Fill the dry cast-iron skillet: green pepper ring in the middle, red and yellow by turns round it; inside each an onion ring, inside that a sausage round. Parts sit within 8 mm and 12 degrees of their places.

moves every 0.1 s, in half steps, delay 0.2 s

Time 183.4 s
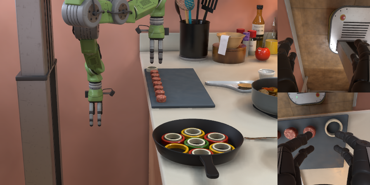C518 R520619724500600499503501600047t518469647i518531646m482531647r482469647e477559662 L451697747500600500503500400126t518574647i518426647m482426647r482574647e449579693

R496514501
R499506496502500500500
R499504496
hold
hold
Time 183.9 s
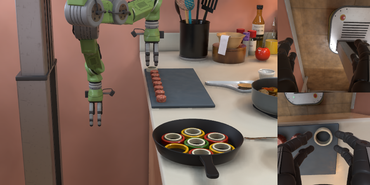C518 R515624732500600500499500600047t518469647i518531646m482531647r482469647e476560665 L451697747500600500503500400126t518574647i518426647m482426647r482574647e449579693

hold
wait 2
R499500496
R499500494
hold
hold
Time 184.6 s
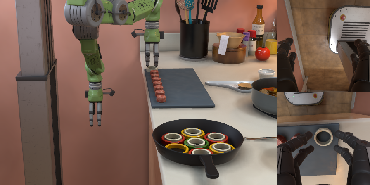C518 R515625731500600500499500600047t518469647i518531646m482531647r482469647e476560665 L451697747500600500503500400126t518574647i518426647m482426647r482574647e449579693

R498498500
hold
R498506500
R498516500
R500520500
R500518498
R500516498
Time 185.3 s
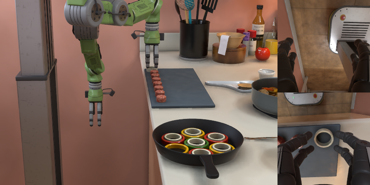C518 R515627731500600500499500600047t518469647i518531646m482531647r482469647e476561665 L451697747500600500503500400126t518574647i518426647m482426647r482574647e449579693

R498512498
R498506498
hold
R498502498
R498500500t500502500i500499500m500498500r500502500
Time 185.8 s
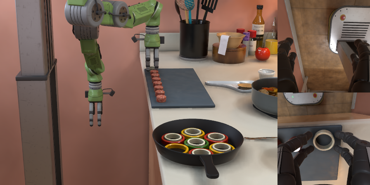C518 R516630731500600500499500600047t518469647i518531646m482531647r482469647e476562665 L451697747500600500503500400126t518574647i518426647m482426647r482574647e449579693

Rt500505500i500495500m500495500r500505500
hold
Rt500505500i500495500m500495500r500505500
Rt500505500i500495500m500495500r500505500
Rt500505500i500495500m500495500r500505500
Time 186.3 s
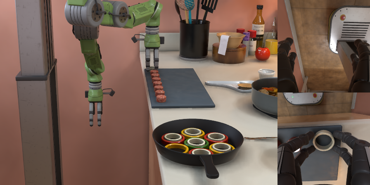C518 R516630731500600500499500600038t518473647i518527646m482527647r482473647e476562665 L451697747500600500503500400126t518574647i518426647m482426647r482574647e449579693

Rt500502500i500495500m500500499r500501500
Rt500503499i500496499m500495499r500504499
Rt500506498i500492497m500490497r500509497
Rt500504498i500495498m500493498r500507498
Rm500494499
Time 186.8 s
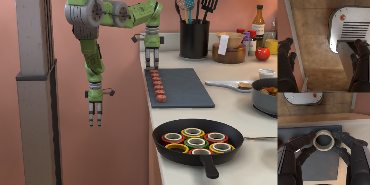C518 R516630731500600500499500600032t518476647i518524647m482525646r482475647e476562665 L451697747500600500503500400126t518574647i518426647m482426647r482574647e449579693

Rt500503499m500495499
hold
R498498498
R498482498e498504498 Le500498500
R499462496t500504499i500495499m500494499
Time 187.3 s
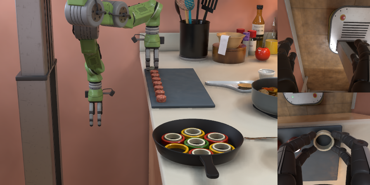C518 R516630731500600500499500600031t518477646i518524646m482525646r482476646e476562665 L451697747500600500503500400126t518574647i518426647m482426647r482574647e449579693

R509448477
R526446450500498500500
R540460423500494500500t500504499i500494498m500493498r500507498
R546480406500492500500t500505499i500493498m500492498r500508498
R548492396498494500500
